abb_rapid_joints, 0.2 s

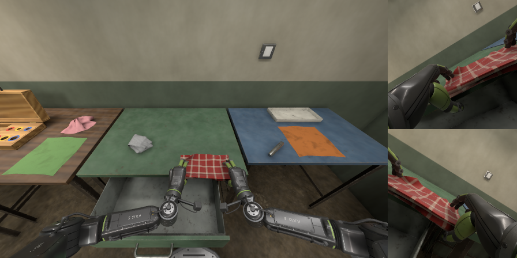R joints 29 52 -83 113 -53 -60 116, 456 -164 818, 66 17 -73, 74 0 67, 69, tips 15 5 124, 24 88 125, 6 90 125, -10 40 66, -22 39 59. L joints 28 31 -81 106 -51 -67 103, 462 41 817, 67 -18 -72, -73 0 -68, 73, tips 15 -2 125, 23 -91 126, 6 -91 126, -10 -41 66, -21 -39 59. Torso joints 435. Base. Head 0 41. Camera 106 -1 1412, 75 0 -66, 0 -100 0
T_ROB_R: MoveAbsJ [28.8,51.8,-82.8,113.1,-53.2,-59.9,116.1], vmax, fine, tool0;
T_ROB_R: g_MoveTo 69.4;
T_ROB_R: Set_thumb [15.5,4.7,124.1];
T_ROB_R: Set_index [24.1,88.0,124.9];
T_ROB_R: Set_middle [6.0,90.3,125.2];
T_ROB_R: Set_ring [-10.1,40.2,66.2];
T_ROB_R: Set_little [-21.5,38.9,59.4];
T_ROB_L: MoveAbsJ [28.0,31.1,-81.5,106.4,-51.0,-66.7,103.1], vmax, fine, tool0;
T_ROB_L: g_MoveTo 73.2;
T_ROB_L: Set_thumb [15.3,-2.5,124.6];
T_ROB_L: Set_index [23.4,-90.7,125.5];
T_ROB_L: Set_middle [6.2,-90.7,125.7];
T_ROB_L: Set_ring [-10.0,-40.7,65.6];
T_ROB_L: Set_little [-21.2,-39.3,59.4];
Set_torso [435.1];
Set_base [0.0,0.0,0.0];
Set_head [0.0,41.0];

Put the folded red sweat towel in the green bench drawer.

T_ROB_R: MoveAbsJ [29.6,52.0,-84.0,113.6,-53.0,-60.7,116.3], vmax, fine, tool0;
T_ROB_R: g_MoveTo 59.0;
T_ROB_R: Set_thumb [15.5,10.7,124.1];
T_ROB_R: Set_index [24.1,81.0,124.9];
T_ROB_R: Set_middle [6.0,85.3,125.2];
T_ROB_R: Set_ring [-10.1,40.2,66.3];
T_ROB_R: Set_little [-20.8,39.0,59.1];
T_ROB_L: MoveAbsJ [27.8,31.4,-81.6,107.1,-51.1,-67.0,102.8], vmax, fine, tool0;
T_ROB_L: g_MoveTo 66.0;
T_ROB_L: Set_thumb [15.3,-6.5,124.6];
T_ROB_L: Set_index [23.4,-86.7,125.5];
T_ROB_L: Set_middle [6.2,-85.7,125.7];
T_ROB_L: Set_ring [-10.0,-40.7,65.8];
T_ROB_L: Set_little [-21.6,-39.4,58.9];
Set_base [-0.1,0.0,0.0];
